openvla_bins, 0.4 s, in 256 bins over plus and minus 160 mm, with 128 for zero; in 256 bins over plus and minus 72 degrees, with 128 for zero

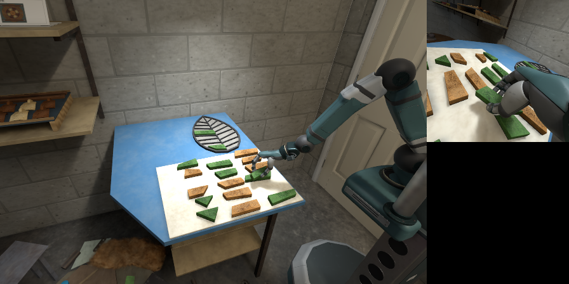R 205 138 976, -38 88 28, -74 -47 48, 26, tips 15 25 124, 21 67 126, 4 65 125. Base. Camera 711, 2 -84 -54

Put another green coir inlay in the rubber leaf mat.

128 128 128 128 128 128 30 128 128 128 128 128 128 128 128 128 181 128 128
